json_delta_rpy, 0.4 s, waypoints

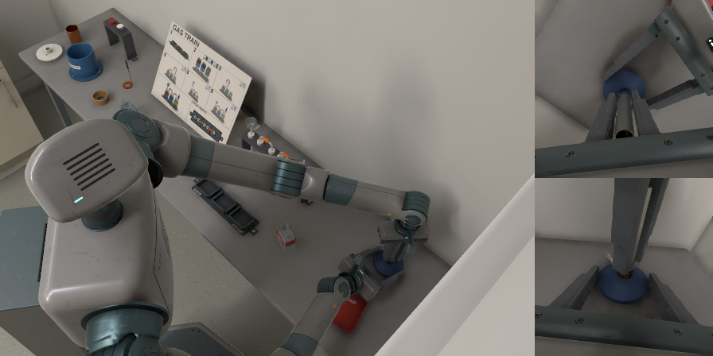R 733 135 866, 81 42 -42, 46 -89 0, 89. L 737 135 908, 0 0 -100, -100 10 0, 28. Base. Camera 251 -471 2207, 10 58 -81, 99 -15 1

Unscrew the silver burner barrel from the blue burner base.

{"right": {"position": {"x": -1.9, "y": -0.5, "z": -1.3}, "rotation": {"roll": -0.2, "pitch": 0.3, "yaw": 0.1}, "grip": 0.62}, "left": {"position": {"x": 0.6, "y": 2.0, "z": -1.3}, "rotation": {"roll": 0.7, "pitch": -0.5, "yaw": 36.8}, "grip": 0.00}, "base": {"forward": -0.1, "left": 0.0, "turn_left": 0.0}}
